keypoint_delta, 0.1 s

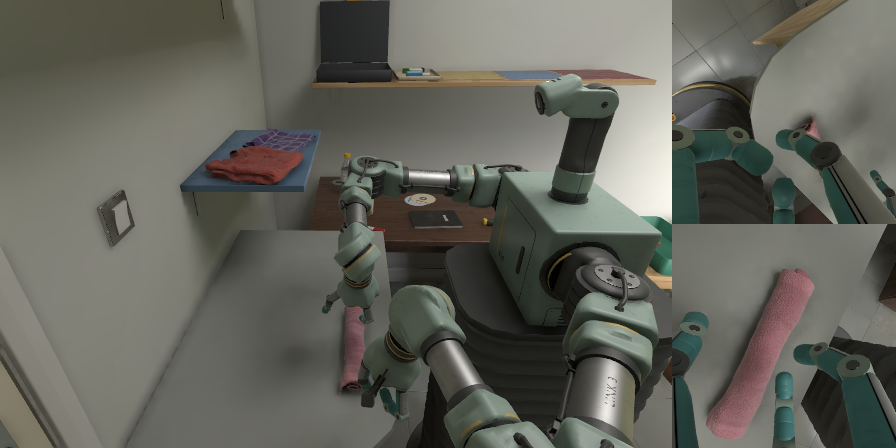R 45 645 735, 4 93 37, 100 -1 -8, 64, tips 0 -82 146, 17 9 147, -17 10 147. L 59 605 470, -25 95 19, -97 -25 2, 10, tips 0 0 146, 16 -10 108, -17 -10 108. Base. Camera 1543, -1 48 88, 100 2 0

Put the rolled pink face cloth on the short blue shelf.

R503507496508502500499499503t500500500i500500500m500500500 L500500500495499501504501501t500501501i500500500m501500501
